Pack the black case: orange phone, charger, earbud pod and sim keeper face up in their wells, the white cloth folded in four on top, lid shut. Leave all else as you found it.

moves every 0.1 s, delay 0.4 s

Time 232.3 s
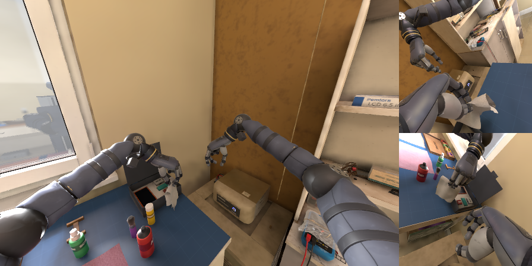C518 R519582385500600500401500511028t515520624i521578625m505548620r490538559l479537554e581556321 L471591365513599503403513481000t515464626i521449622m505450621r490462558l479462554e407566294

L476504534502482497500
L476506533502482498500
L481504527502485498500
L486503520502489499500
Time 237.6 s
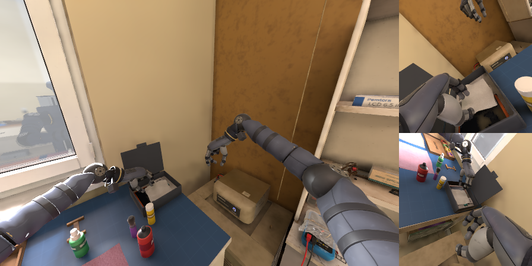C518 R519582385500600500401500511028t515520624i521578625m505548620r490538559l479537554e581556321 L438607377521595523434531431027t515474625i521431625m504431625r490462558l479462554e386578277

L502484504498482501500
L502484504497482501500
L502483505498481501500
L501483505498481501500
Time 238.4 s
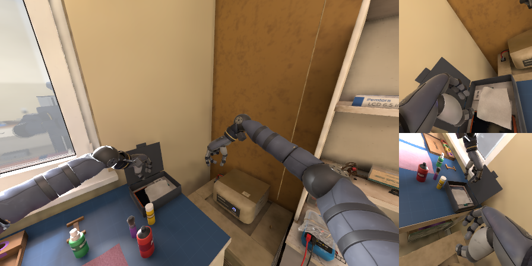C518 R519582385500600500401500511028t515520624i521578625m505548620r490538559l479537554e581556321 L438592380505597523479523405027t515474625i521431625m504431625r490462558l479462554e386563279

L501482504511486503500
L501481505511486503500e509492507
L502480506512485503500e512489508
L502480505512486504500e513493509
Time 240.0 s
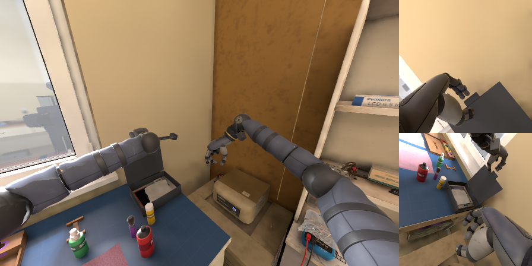C518 R519581385500600500401500511028t515520624i521578625m505548620r490538559l479537554e581556321 L431563399465577553542564436027t515474625i521431625m504431625r490462558l479462554e408552294

hold
hold
hold
L509499490
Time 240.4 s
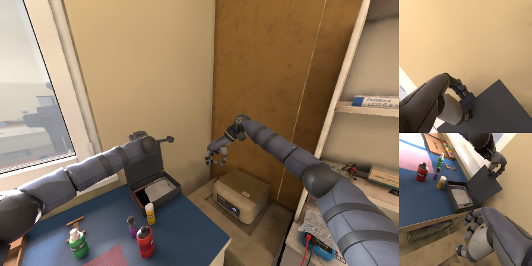C518 R519582385500600500401500511028t515520624i521578625m505548620r490538559l479537554e581556321 L428571405465577554542564436027t515474625i521431625m504431625r490462558l479462554e410556295

L518499480
L525501472499500500500
L529505468e497498498
L531511467498500499500e500499500
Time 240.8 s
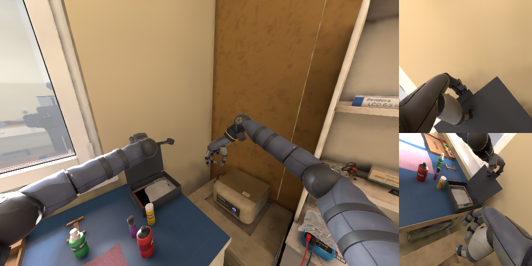C518 R519582385500600500401500511028t515520624i521578625m505548620r490538559l479537554e581556321 L428571404465577554542564436027t515474625i521431625m504431625r490462558l479462554e409556295

L531517467
L530523469498500499500
L527529471
L524533475498500499500
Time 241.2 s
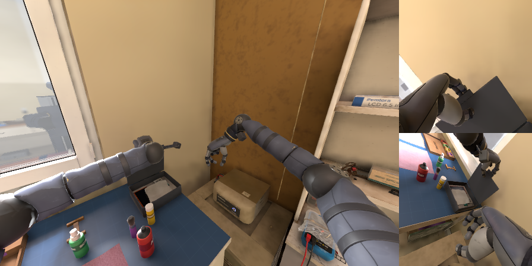C518 R519582385500600500401500511028t515520624i521578625m505548620r490538559l479537554e581556321 L438571394465577553542564435027t515474625i521431625m504431625r490462558l479462554e407556294

L520536479e509516504
L516535483499499499500e508514503
L512533487
L508529491499500500500
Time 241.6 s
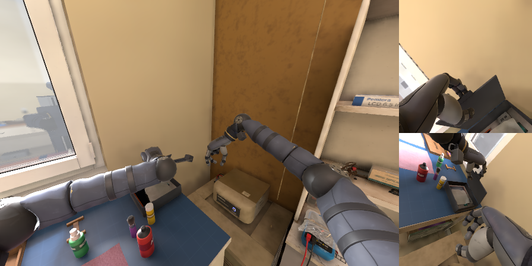C518 R519581385500600500401500511028t515520624i521578625m505548620r490538559l479537554e581556321 L451581380466578552542562434027t515474625i521431625m504431625r490462558l479462554e408560295

L505527495
L503524497499500499500
L502522497499500499500
L501519498e503507500
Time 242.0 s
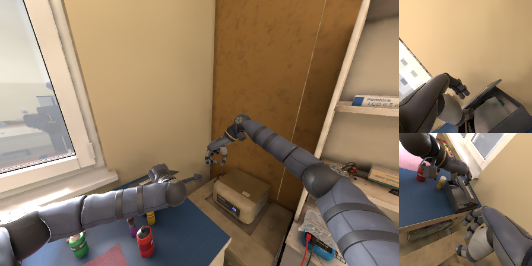C518 R519582385500600500401500511028t515520624i521578625m505548620r490538559l479537554e581556321 L458598372467580551544561434028t515474625i521431625m504431625r490462558l479462554e412569296

L501517499
L500515500
L500513500
L500511500
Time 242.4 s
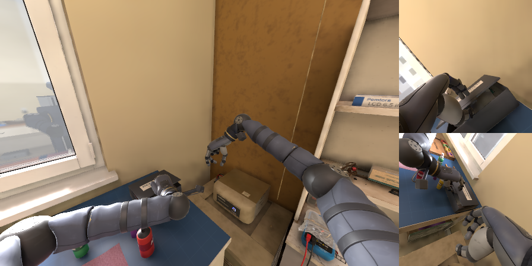C518 R519582385500600500401500511028t515520624i521578625m505548620r490538559l479537554e581556321 L460607370468580550544560433028t515474625i521431625m504431625r490462558l479462554e413574296

L500513500
Lm500502500
L499508501m500504501
L498507502498500499500i501502501m500507501
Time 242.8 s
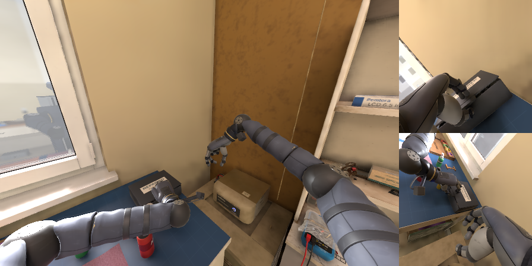C518 R519582385500600500401500511028t515520624i521578625m505548620r490538559l479537554e581556321 L460614370468580550544560433028t515474625i521431625m504430625r490462558l479462554e414578296

Li501503501m500507501
L498508501i501503500m500508501
L499508501m500506500
L502502498i500500499m500502500
